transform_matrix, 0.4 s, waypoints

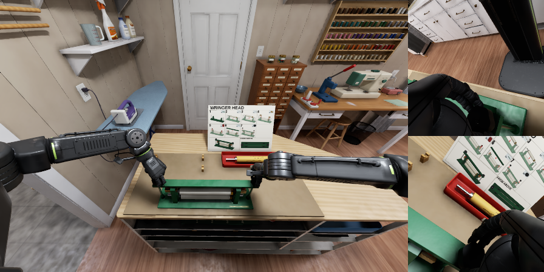R 448 -208 165, -15 3 -99, 98 -11 -16, 30, tips 12 19 104, 21 60 105, 5 61 105, -9 34 48, -18 34 43. L 449 201 165, 9 12 -99, 57 81 15, 30, tips 13 -19 104, 20 -61 105, 5 -60 105, -9 -36 47, -19 -35 43. Base. Camera 139 0 669, 76 1 -65, 1 -100 0
right matrix: 0.115 0.981 -0.154 0.448 0.993 -0.112 0.030 -0.208 0.012 -0.157 -0.988 0.165; gripper: 0.030; thumb: 0.012 0.019 0.104; index: 0.021 0.060 0.105; middle: 0.005 0.061 0.105; ring: -0.009 0.034 0.048; little: -0.018 0.034 0.043
left matrix: -0.816 0.570 0.094 0.449 0.577 0.807 0.122 0.201 -0.006 0.154 -0.988 0.165; gripper: 0.030; thumb: 0.013 -0.019 0.104; index: 0.020 -0.061 0.105; middle: 0.005 -0.060 0.105; ring: -0.009 -0.036 0.047; little: -0.019 -0.035 0.043
base: 0.000 0.000 0.000

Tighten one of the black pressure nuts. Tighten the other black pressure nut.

right matrix: 0.823 0.563 -0.081 0.449 0.568 -0.810 0.142 -0.207 0.015 -0.163 -0.986 0.165; gripper: 0.015; thumb: 0.016 0.035 0.100; index: 0.019 0.051 0.103; middle: 0.005 0.053 0.103; ring: -0.009 0.035 0.047
left matrix: 0.098 0.984 0.148 0.449 0.995 -0.096 -0.019 0.201 -0.005 0.150 -0.989 0.166; gripper: 0.015; thumb: 0.013 -0.035 0.100; index: 0.019 -0.053 0.104; middle: 0.005 -0.053 0.103; ring: -0.008 -0.035 0.047; little: -0.018 -0.034 0.043
base: 0.001 -0.001 0.000
